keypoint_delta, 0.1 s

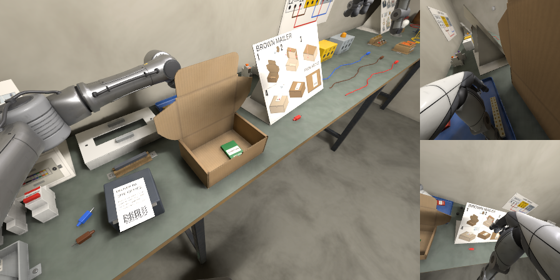R 329 106 445, 0 100 0, -9 0 100, 104, tips 9 -10 133, 25 112 135, 7 113 135, -11 113 131. L -28 450 567, 17 95 -26, -76 -4 -65, 72, tips 9 10 133, 16 -109 135, 6 -47 81, -11 -43 72. Base. Camera 506, 0 73 69, 100 0 0

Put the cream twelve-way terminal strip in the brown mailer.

R500500500500500500500500500 L501519497502503508502497494t500500500i500497499m500500499r500500500 B500500500
